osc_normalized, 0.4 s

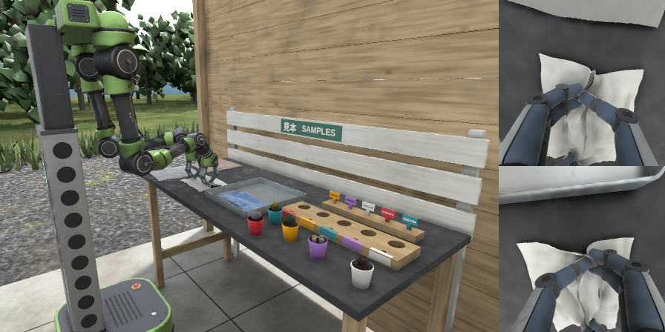R 512 -88 831, 0 0 -100, -100 -1 0, 0, tips 0 5 141, 12 18 144, -12 16 145. L 508 77 831, 0 0 -100, 100 0 0, 0, tips 0 4 141, 12 -7 144, -12 -7 144. Base. Camera -247 -1469 1320, 57 78 -25, 81 -59 -1

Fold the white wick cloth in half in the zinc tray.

[0.007, -0.002, 0.131, 0.000, 0.000, 0.000, 1.00, 0.000, 0.000, 0.000, 0.000, 0.000, 0.000, 0.000, 0.000, 0.000, 0.005, 0.000, 0.134, 0.000, 0.000, 0.000, 1.00, 0.000, 0.000, 0.000, 0.000, 0.000, 0.000, 0.000, 0.000, 0.000, 0.000, 0.000, 0.000]
